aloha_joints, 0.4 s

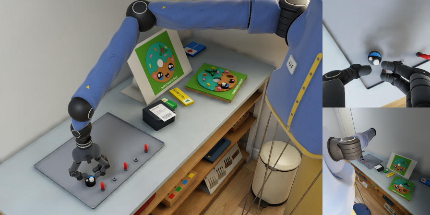R joints 90 20 -120 73 -62 10 -44, 884 -145 64, -4 0 -100, -99 -15 3, 21, tips 0 -23 159, 15 20 160, -15 21 160. Torso joints 854. Camera 851 949 1276, -18 -76 -63, -98 22 1
[1.577, 0.356, -2.098, 1.280, -1.084, 0.173, -0.763, 0.14, 0.000, -0.023, 0.159, 0.015, 0.020, 0.160, -0.015, 0.021, 0.160, 0.854]

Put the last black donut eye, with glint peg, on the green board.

[1.567, 0.347, -2.112, 1.266, -1.066, 0.175, -0.763, 0.13, 0.000, -0.023, 0.159, 0.015, 0.020, 0.160, -0.015, 0.021, 0.160, 0.854]
